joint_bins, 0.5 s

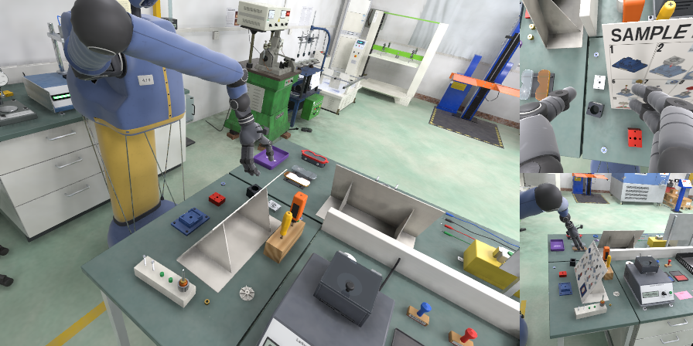R joints 116 23 -113 117 -61 -12 -86, 770 20 236, 45 14 -88, 0 -99 -15, 93, tips 0 -64 177, 15 52 178, -15 52 178. Torso joints 701. Base. Camera 1223 -786 826, -40 72 -57, 80 57 15

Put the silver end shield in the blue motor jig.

95 100 126 111 145 100 142 127 128 136 127 128 123 127 128 123 127 128 128 128 128
